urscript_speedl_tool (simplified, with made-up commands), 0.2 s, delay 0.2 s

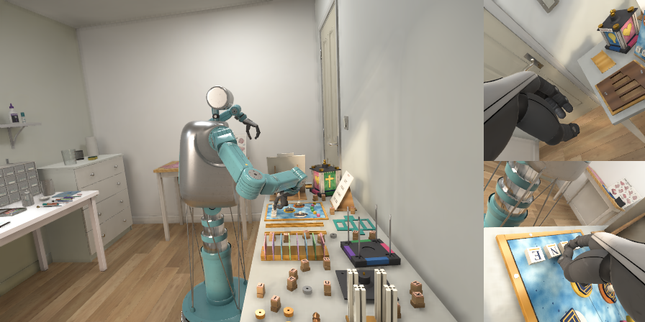R 165 487 1300, 0 100 2, -38 -2 93, 0, tips 33 78 95, 30 114 119, 5 40 64. L 65 172 1949, 0 100 0, -100 0 -3, 20, tips 15 -29 124, 21 -64 125, 4 -64 125. Base. Camera 507, -1 17 99, 100 8 0

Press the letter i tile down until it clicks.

right: speedl(in_tool([0.003, -0.001, 0.001, 0.00, 0.00, 0.00]), a=5)
right: rq_move(255)
right: set_thumb([0.000, 0.000, 0.000])
right: set_index([-0.003, 0.003, -0.005])
right: set_middle([0.000, 0.000, 0.000])
left: speedl(in_tool([0.000, 0.000, 0.000, 0.00, 0.00, 0.00]), a=5)
left: rq_move(202)
left: set_thumb([0.000, 0.000, 0.000])
left: set_index([0.000, 0.000, 0.000])
left: set_middle([0.000, 0.000, 0.000])
set_base([0.000, 0.000, 0.00])
